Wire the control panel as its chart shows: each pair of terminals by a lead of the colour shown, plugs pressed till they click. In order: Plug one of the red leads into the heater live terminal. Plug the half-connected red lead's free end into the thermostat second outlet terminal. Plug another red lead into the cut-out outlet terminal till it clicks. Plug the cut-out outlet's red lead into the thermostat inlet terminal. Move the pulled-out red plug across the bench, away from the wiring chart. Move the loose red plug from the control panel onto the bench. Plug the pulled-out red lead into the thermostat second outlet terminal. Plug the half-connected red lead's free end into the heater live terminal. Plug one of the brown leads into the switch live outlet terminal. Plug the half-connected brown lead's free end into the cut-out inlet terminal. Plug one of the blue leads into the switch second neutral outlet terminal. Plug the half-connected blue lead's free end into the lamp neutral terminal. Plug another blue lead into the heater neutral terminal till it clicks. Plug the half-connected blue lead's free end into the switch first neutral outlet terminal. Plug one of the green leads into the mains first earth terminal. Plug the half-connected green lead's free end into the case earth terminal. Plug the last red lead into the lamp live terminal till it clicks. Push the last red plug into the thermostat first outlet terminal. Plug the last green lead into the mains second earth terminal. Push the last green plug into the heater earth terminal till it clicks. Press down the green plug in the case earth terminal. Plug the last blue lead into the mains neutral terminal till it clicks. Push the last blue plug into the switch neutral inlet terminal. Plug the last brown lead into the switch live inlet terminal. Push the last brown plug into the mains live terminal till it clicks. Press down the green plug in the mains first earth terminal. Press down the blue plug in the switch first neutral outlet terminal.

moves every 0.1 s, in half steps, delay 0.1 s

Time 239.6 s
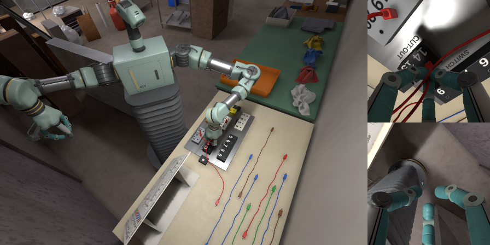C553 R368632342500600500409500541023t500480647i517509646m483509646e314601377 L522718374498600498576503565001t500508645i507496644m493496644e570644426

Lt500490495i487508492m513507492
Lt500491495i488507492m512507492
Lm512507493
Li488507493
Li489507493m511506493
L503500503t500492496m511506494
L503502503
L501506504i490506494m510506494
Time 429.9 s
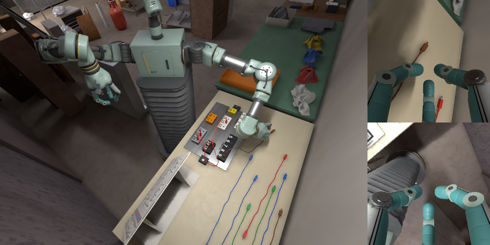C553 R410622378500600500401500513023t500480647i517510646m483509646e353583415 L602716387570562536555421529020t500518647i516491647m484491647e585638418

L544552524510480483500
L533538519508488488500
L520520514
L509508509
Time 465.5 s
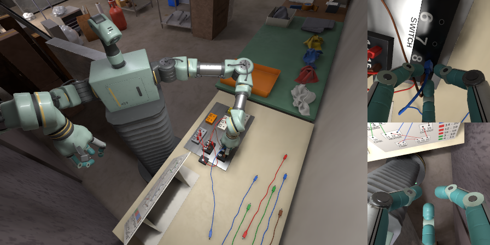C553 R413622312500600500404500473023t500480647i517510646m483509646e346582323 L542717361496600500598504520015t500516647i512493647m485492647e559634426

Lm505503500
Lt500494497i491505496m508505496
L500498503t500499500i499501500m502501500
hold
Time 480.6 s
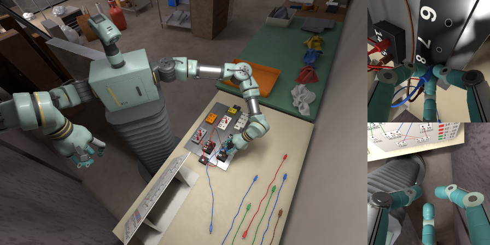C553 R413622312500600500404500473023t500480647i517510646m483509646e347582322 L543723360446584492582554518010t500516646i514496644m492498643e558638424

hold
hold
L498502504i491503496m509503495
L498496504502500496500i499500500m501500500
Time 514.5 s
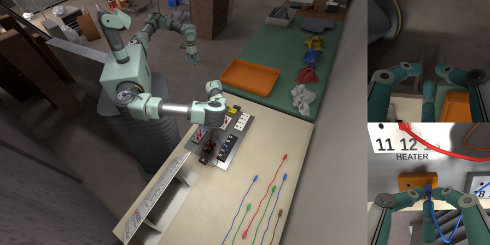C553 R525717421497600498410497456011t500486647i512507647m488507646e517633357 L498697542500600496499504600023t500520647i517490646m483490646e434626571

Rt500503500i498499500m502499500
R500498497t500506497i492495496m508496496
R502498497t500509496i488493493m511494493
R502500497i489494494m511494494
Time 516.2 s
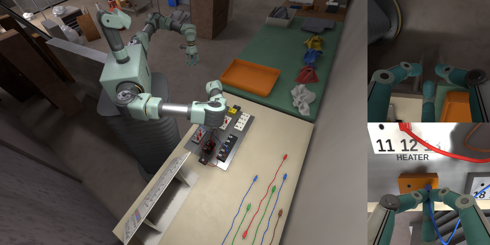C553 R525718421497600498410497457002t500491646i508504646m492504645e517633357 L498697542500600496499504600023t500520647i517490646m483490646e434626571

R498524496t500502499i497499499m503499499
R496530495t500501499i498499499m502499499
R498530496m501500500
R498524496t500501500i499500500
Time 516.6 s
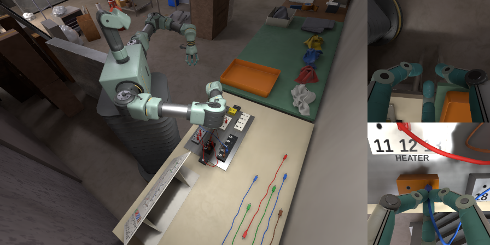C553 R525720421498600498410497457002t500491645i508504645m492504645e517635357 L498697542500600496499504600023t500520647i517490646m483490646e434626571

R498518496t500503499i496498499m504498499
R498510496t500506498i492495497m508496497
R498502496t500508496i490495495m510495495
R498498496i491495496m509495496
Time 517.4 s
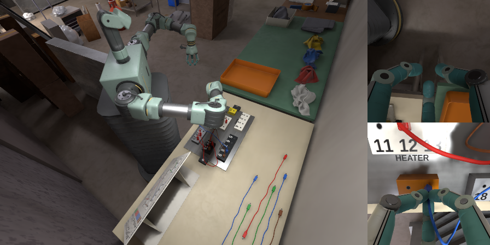C553 R525719421497600498410497456002t500491646i507504645m491504645e517634357 L498697542500600496499504600023t500520647i517490646m483490646e434626571

Rt500502499i498499499m503499499
Rt500502499i498500499m502500499
Rt500502499i499500499m502500499
Rt500499500i501501500m500501500
Rt500494500i506504501m496503501
Rt500491500i509505501m493505501
Rm493505501
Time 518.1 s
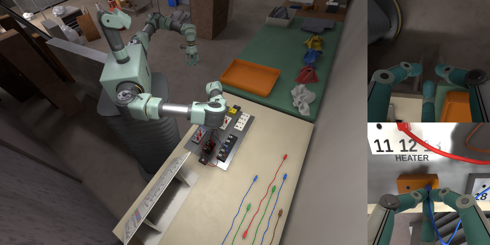C553 R525719421497600498410497456006t500488646i509505646m490505646e517634357 L498697542500600496499504600023t500520647i517490646m483490646e434626571

hold
hold
hold
R498494499
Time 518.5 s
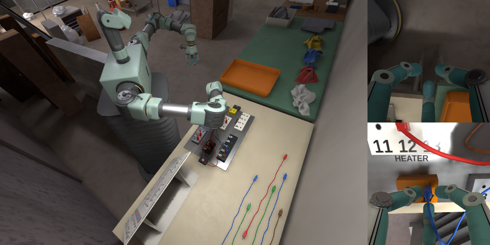C553 R525719421497600498410497457022t500481646i517509647m483510647e517634357 L498697542500600496499504600023t500520647i517490646m483490646e434626571

R498480499
R498462499
R498438499502498501500
R497418498502492501500
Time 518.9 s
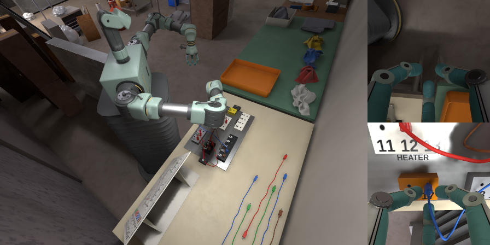C553 R525716421497600498410497456022t500481646i517509647m483510647e517633357 L498697542500600496499504600023t500520647i517490646m483490646e434626571

R496404495500480500500
R496400492501468498500
R495400486501458498500
R495402484500454500500
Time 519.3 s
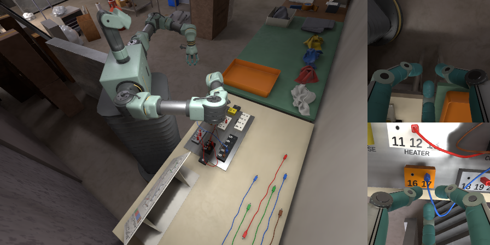C553 R525702421498600498415497447023t500481646i517509647m483510647e517624355 L498697542500600496499504600023t500520647i517490646m483490646e434626571

R495402481500452500500
R496404479500450500500
R494404478501450498500
R494404478501450498500
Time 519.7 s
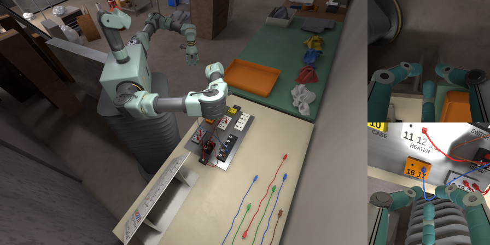C553 R525687418499600498432498427023t500481646i517509647m483510647e515612352 L498697542500600496499504600023t500520647i517490646m483490646e434626571

R494404478501452498500
R494404478500452500500
R494404478500452500500
R493404477502452501500
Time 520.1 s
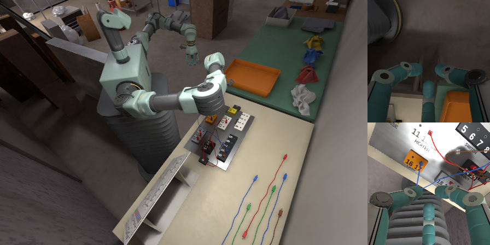C553 R524672415500600499454499411023t500481646i517509647m483510647e511601348 L498697542500600496499504600023t500520647i517490646m483490646e434626571

R494404478502450501500
R494404478502450501500
R494404478501450498500
R494404478501452498500
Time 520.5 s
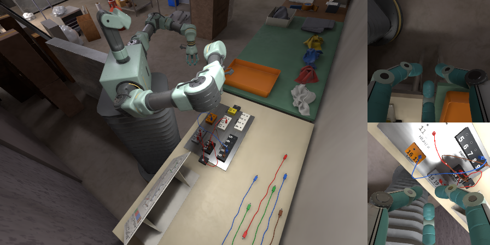C553 R524656412500600499483499402023t500481646i517509647m483510647e505590344 L498697542500600496499504600023t500520647i517490646m483490646e434626571

R493410480500454500500
R493418480502460501500
R495432484502470501500
R495448486502480501500
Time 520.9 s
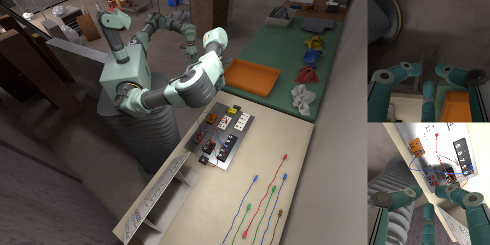C553 R523643409500600500505500400023t500481646i517509647m483510647e500583342 L498697542500600496499504600023t500520647i517490646m483490646e434626571

R497468490500490500500
R498482493
hold
hold
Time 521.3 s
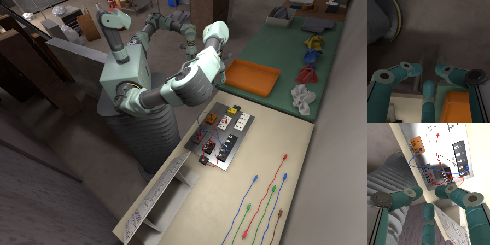C553 R523639408500600500510500400023t500481646i517509647m483510647e498580341 L498697542500600496499504600023t500520647i517490646m483490646e434626571

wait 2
B500500495
B499499486
B498498474
B498498463
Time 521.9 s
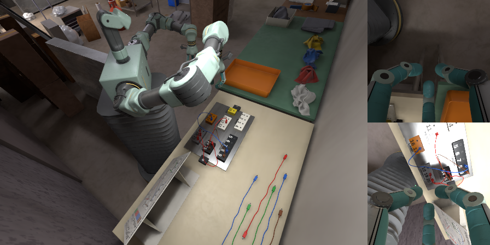C553 R522639405500600500507500400023t500481646i517509647m483510647e495580338 L501697540500600496501504600023t500520647i517490646m483490646e439626570

B497497452
B497496443
B496496436
R496498498 B496496429
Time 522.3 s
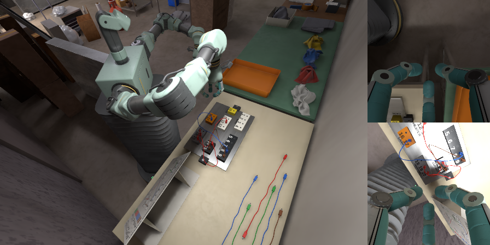C553 R518639391500600500495500400023t500481646i517509647m483510647e484580328 L512697527499600496513504599023t500520647i517490646m483490646e453626565

B495495423
B495495418
B495495416
B495495415
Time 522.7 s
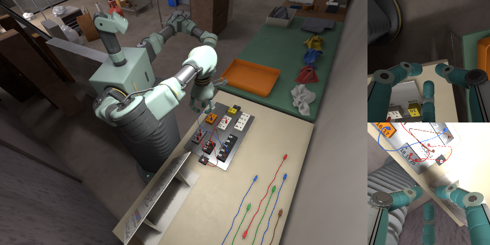C553 R506639367500600500474500403023t500481646i517509647m483510647e460580313 L530697502498600497534504594023t500520647i517490646m483490646e480626551

B495495416
B495495418
B495495422
B495496427
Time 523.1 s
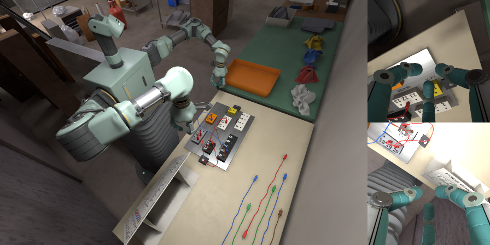C553 R485639342500600500449500414023t500481646i517509647m483510647e422580302 L543697465497600497558504582023t500520647i517490646m483490646e511626523

B496496433
B497496441
B497497450
B497498460
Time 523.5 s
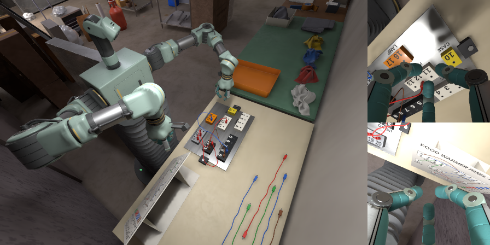C553 R468639329500600500436500423023t500481646i517509647m483510647e404580300 L546697441497600498570504571023t500520647i517490646m483490646e522626507

B498498470
B499499482
B500500491
B501500493
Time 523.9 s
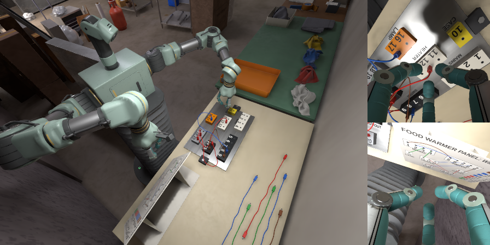C553 R458639324500600500429500429023t500481646i517509647m483510647e392580301 L546697428497600498576504564023t500520647i517490646m483490646e529626496

B502500485
B503500474
B504499463
B506499453
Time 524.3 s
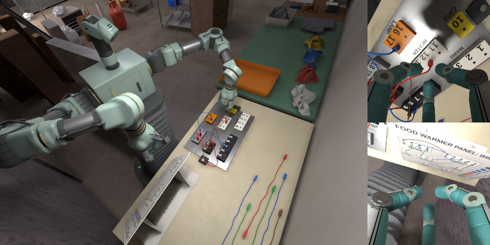C553 R455639321500600500426500433023t500481646i517509647m483510647e387580301 L547697422497600498579504561023t500520647i517490646m483490646e532626490

B507499443
B507499435
B508499429
B509499423
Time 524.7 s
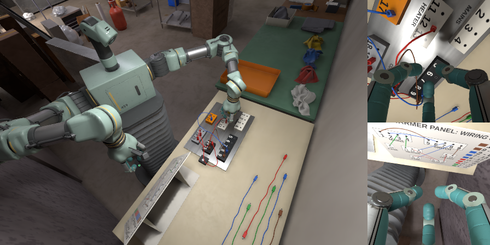C553 R440639312500600500417500445023t500481646i517509647m483510647e370581302 L547697397496600499588504548023t500520647i517490646m483490646e543626467

B509499419
B509498416
B510498415
B510498415
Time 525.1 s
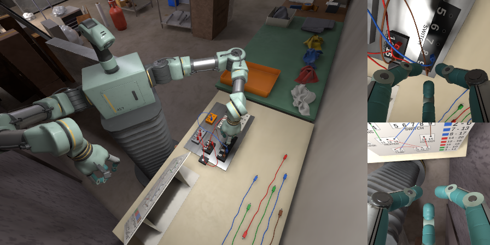C553 R417639303500600500406500465023t500481646i517509647m483510647e346580310 L540697362496600499596504527023t500520647i517490646m483490646e551626432

B509499418
B509499421
B508499426
B508499432
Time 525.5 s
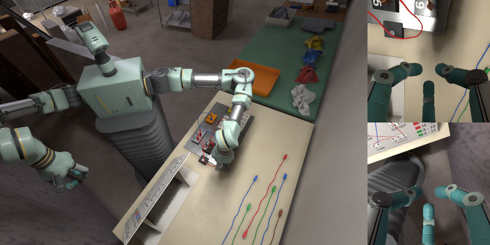C553 R388639300500600500400500491023t500481646i517509647m483510647e319580327 L522697325496600501600504501023t500520647i517490646m483490646e551626385

B507499440
B506499448
B504499457
B504500468
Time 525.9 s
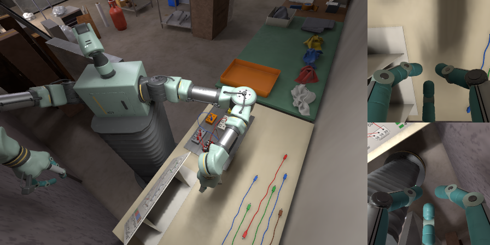C553 R371639301500600500400500505023t500481646i517509647m483510647e309580336 L507697306496600501599504486023t500520647i517490646m483490646e546626365

B503500479
B501500490
hold
hold
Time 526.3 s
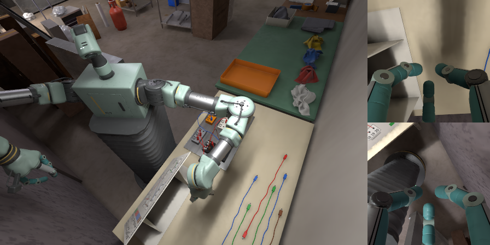C553 R363639303500600500401500512023t500481646i517509647m483510647e304580342 L500697298496600501598504479023t500520647i517490646m483490646e543626354

hold
hold
hold
L509496504500488496500t500498499i498501499m502501499
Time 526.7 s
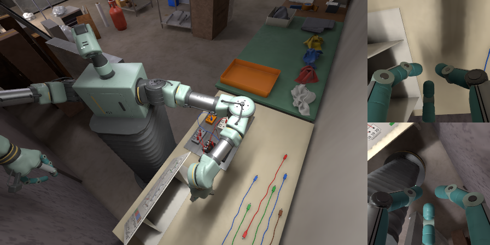C553 R364639303500600500401500512023t500481646i517509647m483510647e304580342 L500697299496600501598504479023t500520647i517490646m483490646e543626354

L523496508500474491500t500495498i494503497m506504497
L534496513498462486500t500498499i497502499m503502499
L540496514499456484500t500494498i493504497m507504497
L543496515499454482500t500491496i489507494m511506494
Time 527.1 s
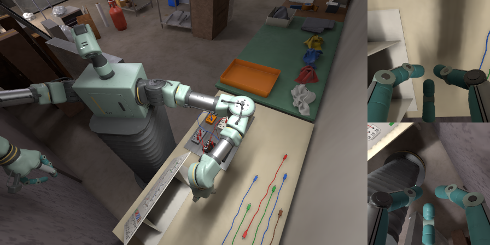C553 R364639303500600500401500512023t500481646i517509647m483510647e304580342 L503697299500600501599500490015t500516645i513492645m487493645e543626356

L546496515500454480500t500491496i489506494m511506494
L549498514502454477500t500506503i507496504m493496504
L552498515505456476500
L559498516505458474500
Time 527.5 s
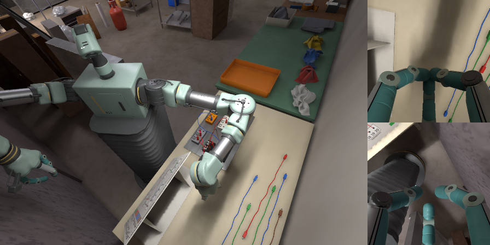C553 R364639303500600500401500512023t500481646i517509647m483510647e304580342 L512697301511599503598489518007t500513645i510495644m490495644e544626358

L562500518508458473500
L569504518510460469500
L572508520512462468500
L577516520515464467500
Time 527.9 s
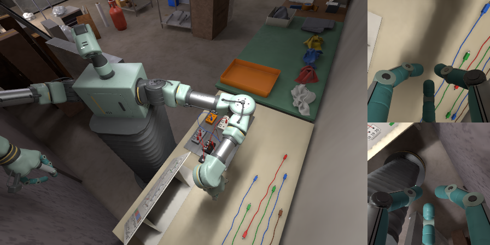C553 R364639303500600500401500512023t500481646i517509647m483510647e304580342 L521697304522597509590476536020t500518647i516491647m484491647e544626357

L580524521518466466500
L583532520520468465500
L583540520522470466500e479506451
L583548520525472465500e473510444
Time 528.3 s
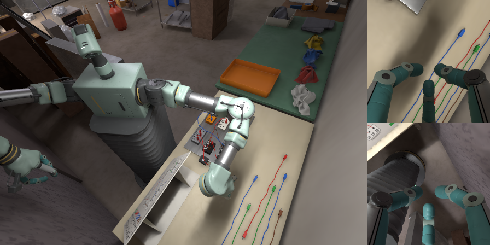C553 R364639303500600500401500512023t500481646i517509647m483510647e304580342 L536702307537589526574455550020t500518647i516491647m484491647e542628352

L582556522527474466500
L583564520529476465500
L581568520529478465500
L581572520531480466500
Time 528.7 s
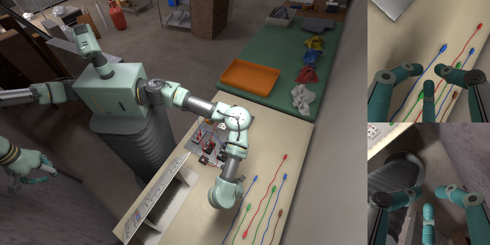C553 R364639303500600500401500512023t500481646i517509647m483510647e304580342 L549711311547576545556435551020t500518647i516491647m484491647e536632342

L579572521530484468500
L572568520529486471500
L564558518524490476500
L551546514517492482500
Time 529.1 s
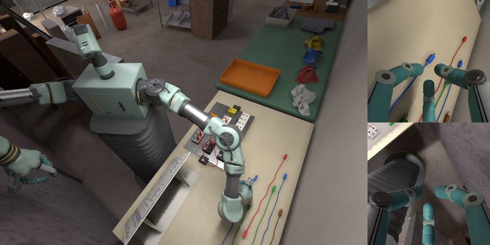C553 R364639303500600500401500512023t500481646i517509647m483510647e304580342 L561721313553560560541420544020t500518647i516491647m484491647e529641333

L539532511510496487500
L523518508505498494500
hold
hold
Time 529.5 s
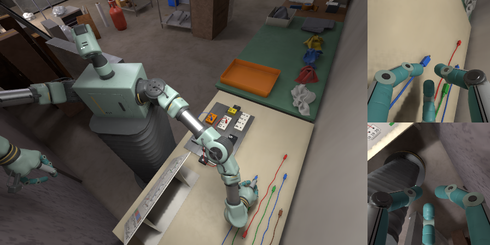C553 R364639303500600500401500512023t500481646i517509647m483510647e304580342 L568728315555550567532413538020t500518647i516491647m484491647e521653328

hold
hold
L509502515
L520508529
L530518545497500501500
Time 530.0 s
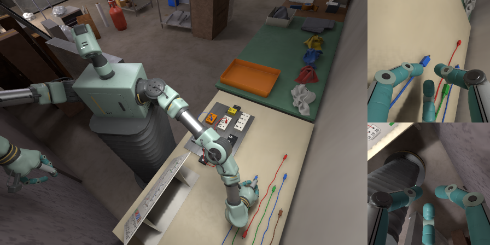C553 R364639303500600500401500512023t500481646i517509647m483510647e304580342 L570729316556550566532413538020t500518647i516491647m484491647e521653329

L535526549
L526530538
L515530525
L506520511
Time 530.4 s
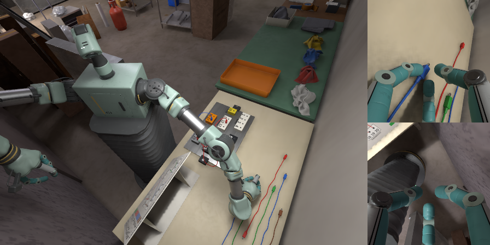C553 R364639303500600500401500512023t500481646i517509647m483510647e304580342 L574733322555551566533414539020t500518647i516491647m484491647e524655333

L499510506
hold
hold
Li500496501m500496501
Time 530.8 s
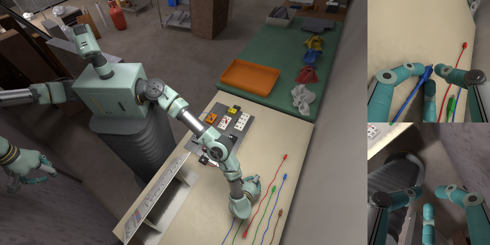C553 R363639303500600500401500512023t500481646i517509647m483510647e304580342 L575735323555551566533414539018t500518647i515494646m484494646e523657333

hold
Lt500497500i485506493m516506493
Li483507491m517507491
Li487506493m513506493
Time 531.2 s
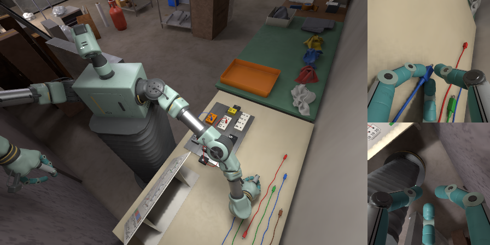C553 R364639303500600500401500512023t500481646i517509647m483510647e304580342 L575735323555551566533414539012t500517647i512496645m488496645e523657333

Li488502494m512502494
Li488500494
hold
hold
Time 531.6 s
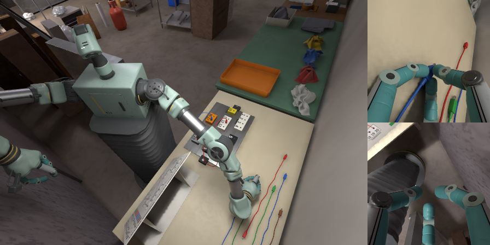C553 R364639303500600500401500512023t500481646i517509647m483510647e304580342 L575735323555551566533414539010t500515647i511498644m488498644e523657333

hold
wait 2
Li483505490m517505490
hold
hold
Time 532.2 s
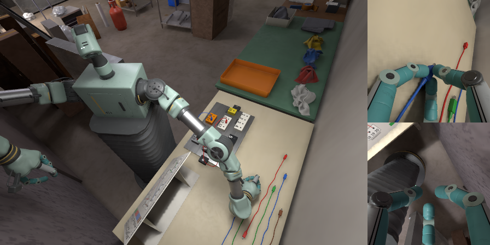C553 R364639303500600500401500512023t500481646i517509647m483510647e304580342 L575735323555551566533414539009t500515647i511500643m489499643e523657333

Li484503491m517503491
Li484502491
hold
hold
hold
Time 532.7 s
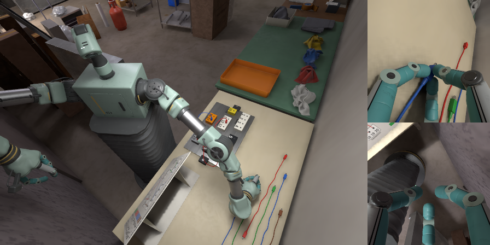C553 R364639303500600500401500512023t500481646i517509647m483510647e304580342 L575735323555551566533414539009t500515647i511500643m489500643e523657333

hold
L497484501
L497470503
L498448504
L498426504
L498404504
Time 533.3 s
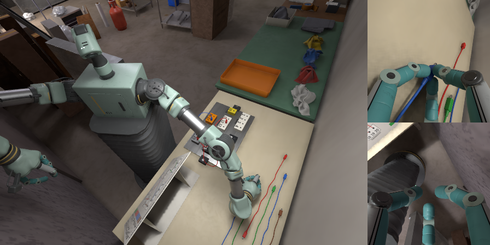C553 R364639303500600500401500512023t500481646i517509647m483510647e304580342 L575732323555551566533414539009t500515647i511500643m489500643e525654334

L498386504
L498380504
L498382504
L497394503
